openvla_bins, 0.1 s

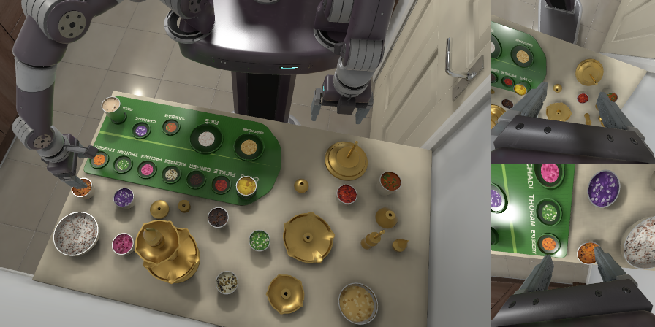R -441 17 1011, 6 39 92, 7 92 -39, 78. L 215 -115 889, 1 40 92, 100 8 -5, 94. Base. Camera 1007, -1 -40 -92

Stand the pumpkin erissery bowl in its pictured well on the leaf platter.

126 135 127 128 126 131 212 128 128 128 128 128 128 255 128 128 128
